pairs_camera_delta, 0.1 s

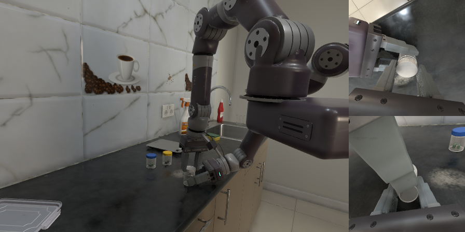R 56 238 831, -94 34 -8, -15 -17 98, 41. L 60 190 820, -12 94 31, -92 1 -39, 43. Camera 387, 5 -99 -16

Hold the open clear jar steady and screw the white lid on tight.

R: position x=+0 y=+0 z=+0 rotation rx=+0.1 ry=-0.3 rz=+0.4 grip=-10 | L: position x=+0 y=+5 z=+1 rotation rx=+0.2 ry=+0.1 rz=-0.4 grip=-10
